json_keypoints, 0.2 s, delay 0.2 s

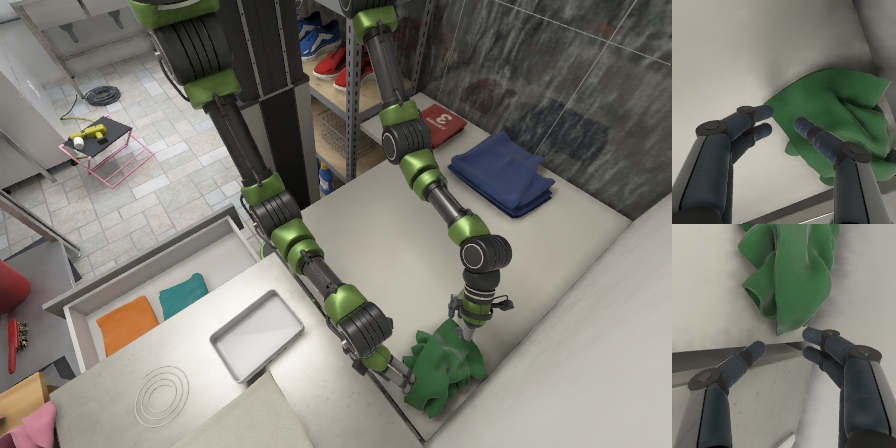R 738 -214 929, 62 22 -75, 71 26 66, 40, tips 0 -29 146, 12 28 147, -12 28 147. L 736 0 919, 0 0 -100, 75 -66 0, 22, tips 0 19 144, 12 -20 146, -12 -20 146. Base. Camera 757 -376 1710, -46 33 -82, 61 80 -2
{"right": {"points": [663.4, -241.2, 1019.2, 716.6, -222.1, 909.2, 759.0, -206.6, 948.8], "thumb": [0.0, -29.0, 145.5], "index": [11.5, 28.3, 146.5], "middle": [-11.5, 28.2, 146.5]}, "left": {"points": [736.1, 0.4, 1038.8, 751.8, -13.9, 918.8, 719.8, 14.1, 918.8], "thumb": [0.0, 19.4, 144.3], "index": [11.5, -20.0, 146.0], "middle": [-11.5, -20.3, 146.0]}, "base": [0.0, 0.0, 0.000]}

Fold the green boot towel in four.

{"right": {"points": [672.9, -221.0, 996.7, 727.6, -209.5, 886.3, 772.0, -200.1, 925.6], "thumb": [0.0, -29.2, 145.6], "index": [11.5, 28.2, 146.6], "middle": [-11.5, 28.0, 146.6]}, "left": {"points": [740.2, -4.6, 1013.3, 757.4, -21.3, 893.4, 724.1, 11.7, 893.2], "thumb": [0.0, 22.3, 145.3], "index": [11.5, -21.6, 146.9], "middle": [-11.5, -21.8, 146.7]}, "base": [0.0, 0.1, 0.000]}
